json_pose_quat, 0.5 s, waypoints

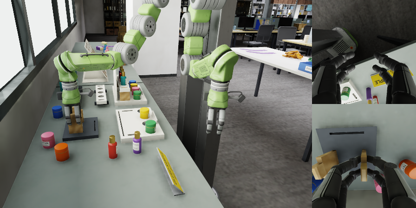R 569 -14 73, -1 0 -100, 27 96 -1, 5, tips 19 -10 146, 18 11 146, -18 11 146, -18 -11 146. L 145 376 130, 0 0 -100, 65 76 0, 45, tips 18 31 146, 18 -30 146, -18 -30 147, -18 31 146. Base. Camera 708 912 536, -46 -79 -39, -87 49 3
{"right": {"position": [0.569, -0.014, 0.073], "rotation": [0.003, -0.136, -0.991, 0.002], "gripper": 0.005, "thumb": [0.019, -0.010, 0.146], "index": [0.018, 0.011, 0.146], "middle": [-0.018, 0.011, 0.146], "ring": [-0.018, -0.011, 0.146]}, "left": {"position": [0.145, 0.376, 0.130], "rotation": [0.000, -0.345, -0.938, 0.000], "gripper": 0.045, "thumb": [0.018, 0.031, 0.146], "index": [0.018, -0.030, 0.146], "middle": [-0.018, -0.030, 0.147], "ring": [-0.018, 0.031, 0.146]}, "base": [0.000, 0.000, 0.000]}

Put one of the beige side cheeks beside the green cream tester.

{"right": {"position": [0.522, 0.024, 0.113], "rotation": [0.004, -0.138, -0.990, -0.001], "gripper": 0.000, "thumb": [0.019, 0.018, 0.128], "index": [0.018, -0.029, 0.119], "middle": [-0.018, -0.027, 0.120], "ring": [-0.018, 0.028, 0.119]}, "left": {"position": [0.144, 0.376, 0.130], "rotation": [0.000, -0.345, -0.938, -0.001], "index": [0.018, -0.031, 0.146]}}
